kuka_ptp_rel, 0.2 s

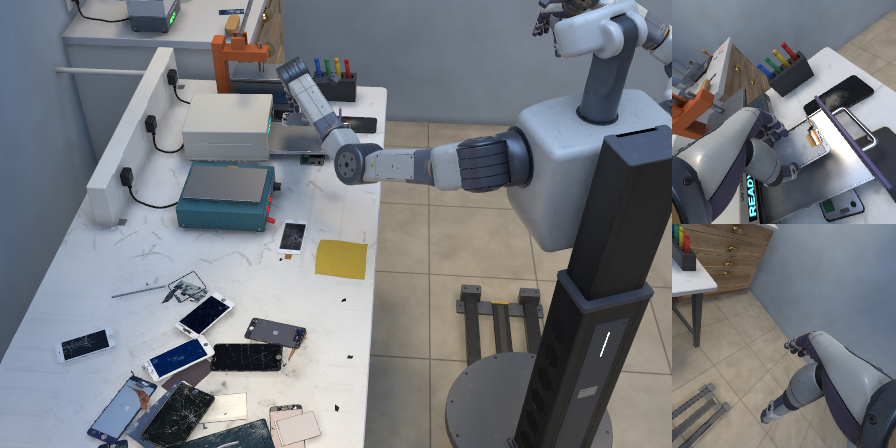R joints 80 44 -54 105 -121 97 -132, 589 -209 289, 0 0 -100, 100 0 0, 96, tips 15 -12 123, 21 106 124, 4 106 125, -13 107 122, -28 104 102. L joints 56 31 -8 51 45 -76 -31, 718 428 97, 0 -2 -100, -95 31 -1, 47, tips 15 -18 124, 21 -78 126, 4 -81 125, -12 -74 121, -28 -77 109. Torso joints 639. Base. Camera -1014 841 1301, 71 -20 -67, -28 -96 -1

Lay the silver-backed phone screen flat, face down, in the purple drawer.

R: PTP_REL {A1 0.02, A2 -0.08, A3 -0.04, A4 -0.04, A5 -0.04, A6 0.03, A7 0.02}
L: PTP_REL {A1 -1.50, A2 -0.69, A3 0.34, A4 -3.22, A5 0.39, A6 3.73, A7 -2.60}
L: GRIP(31.9)
